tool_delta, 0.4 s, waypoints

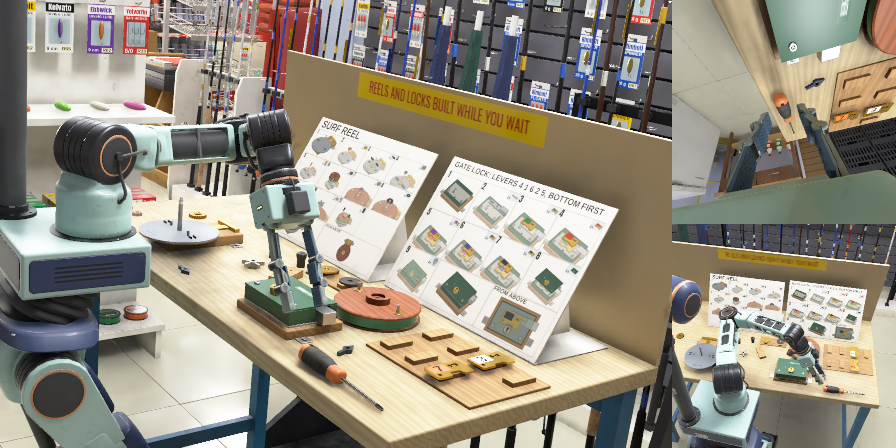R -4 519 1418, 29 87 -40, 81 0 58, 48. Base. Camera 1480, 3 27 96, 100 -9 0

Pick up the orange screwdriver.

R461490549500481498500 B500500500
